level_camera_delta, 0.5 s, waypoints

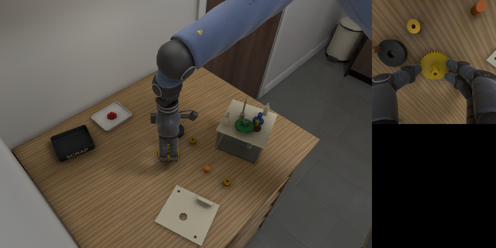R -34 719 544, 0 100 0, 5 0 -100, 48, tips 0 -37 177, 15 34 178, -15 34 178. Base. Camera 754, 2 74 67, 100 -3 0

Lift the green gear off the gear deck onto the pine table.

R500493500500500500514t500494500i500508500m500507500 B500500500
